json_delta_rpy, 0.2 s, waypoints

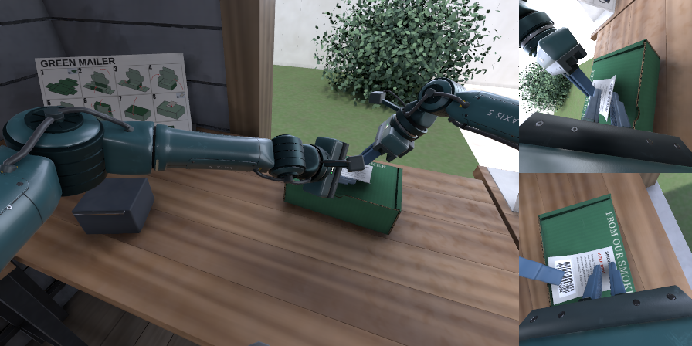R 615 -246 93, 23 44 -86, 89 -46 1, 14. L 549 -203 108, 42 -76 -50, -51 25 -82, 17. Base. Camera 115 0 447, 79 0 -61, 0 -100 0

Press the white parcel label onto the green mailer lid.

{"right": {"position": {"x": -0.5, "y": 0.1, "z": -3.5}, "rotation": {"roll": -0.1, "pitch": 0.2, "yaw": 0.0}}, "left": {"position": {"x": -21.3, "y": 12.7, "z": 13.3}, "rotation": {"roll": 0.0, "pitch": 0.3, "yaw": 0.0}}, "base": {"forward": 0.1, "left": 0.0, "turn_left": 0.0}}
